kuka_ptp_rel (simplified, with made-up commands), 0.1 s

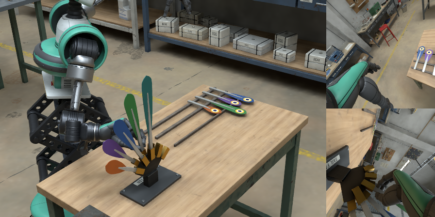R joints -12 22 102 95 96 -82 -130, 141 -740 177, 60 -75 -28, 80 57 19, 7, tips 16 36 124, 24 58 125, 7 58 125, -9 40 60, -20 38 54. L joints 119 25 -77 94 -105 97 -114, 528 17 351, 0 0 -100, -100 0 0, 96, tips 15 12 123, 21 -106 124, 4 -106 125, -13 -107 122, -28 -104 102. Torso joints 212. Base. Camera -138 -2014 1015, 24 85 -48, 95 -29 -4

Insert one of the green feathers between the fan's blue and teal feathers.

R: PTP_REL {A1 0.11, A2 -0.05, A3 -0.15, A4 -0.12, A5 -0.07, A6 0.07, A7 -0.19}
R: GRIP(0.0)
R: SET_thumb({thumb_x -1.3, thumb_y -14.0, thumb_z 6.0})
R: SET_index({index_x 1.0, index_y 7.1, index_z 1.9})
R: SET_middle({middle_x 0.8, middle_y 5.9, middle_z 3.1})
R: SET_little({little_x -1.1, little_y 0.1, little_z 0.4})
L: PTP_REL {A1 0.00, A2 -0.05, A3 -0.01, A4 -0.05, A5 -0.01, A6 0.00, A7 -0.01}
